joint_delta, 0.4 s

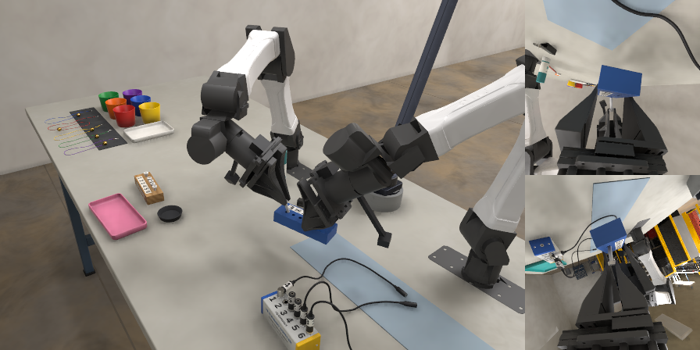R joints 30 26 79 72 32 -71, 330 0 138, -40 75 -53, -92 -33 23, 11. L joints 35 -14 133 16 62 -24, 298 55 98, 24 -74 -63, 95 33 -2, 43. Camera 800 547 601, -53 -69 -49, -80 61 0

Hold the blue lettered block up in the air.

R493504500502496500490 L500500500500501500490
